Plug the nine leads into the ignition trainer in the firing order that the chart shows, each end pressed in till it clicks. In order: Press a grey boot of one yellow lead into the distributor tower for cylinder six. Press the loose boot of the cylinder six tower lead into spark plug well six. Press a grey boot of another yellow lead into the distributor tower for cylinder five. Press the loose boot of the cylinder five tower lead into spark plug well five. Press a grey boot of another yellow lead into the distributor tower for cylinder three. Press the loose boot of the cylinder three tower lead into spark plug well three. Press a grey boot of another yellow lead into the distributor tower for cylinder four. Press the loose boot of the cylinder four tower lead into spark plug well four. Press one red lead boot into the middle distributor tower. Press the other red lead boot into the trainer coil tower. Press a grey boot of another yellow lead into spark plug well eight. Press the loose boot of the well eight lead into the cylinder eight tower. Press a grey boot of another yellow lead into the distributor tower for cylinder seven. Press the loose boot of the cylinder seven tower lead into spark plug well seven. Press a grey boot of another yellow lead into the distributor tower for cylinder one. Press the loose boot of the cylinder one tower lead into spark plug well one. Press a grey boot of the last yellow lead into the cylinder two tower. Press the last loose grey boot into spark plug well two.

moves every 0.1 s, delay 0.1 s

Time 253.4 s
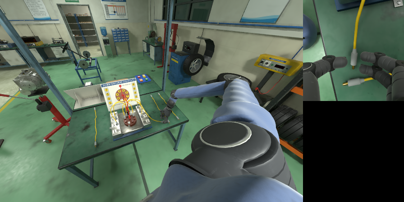C540 R533723433474597495489502599025t500476659i515523660m485523660e625580377 E460539

R495513499
R496511498
R498507498
hold
hold
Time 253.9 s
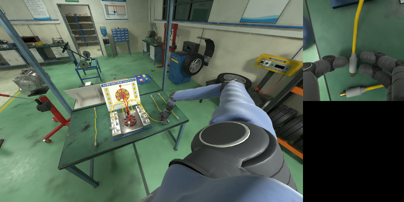C540 R531729433474597496490501599025t500476659i515523660m485523660e623583378 E460539

hold
hold
Rt500504500i500496501m500495500
Rt500505500i500495501
Ri500495500m500495500
Rt500504500i500494500m500495500
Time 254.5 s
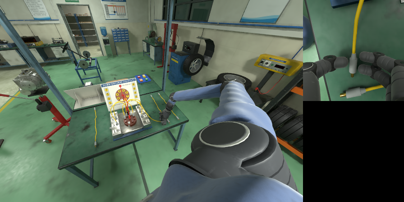C540 R531729433474597496490501599018t500480659i515519661m485519660e623583378 E460539

Ri500494500m500495500
Rt500503500i500494500m500495500
Rt500499499i500494499m500500499
Rt500503497i500497498m500497498
Rt500510493i500493495m500492495
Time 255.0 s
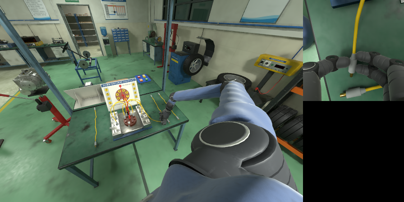C540 R531729433474597496490501599010t500481660i515513661m485515661e623583378 E460539

Rt500517490i500489493m500486493
R500497499t500518490i500486492m500485492
R500487498i500486492m500485492
R499475498500500501500t500518489i500485492m500484492
R499462498502502507500
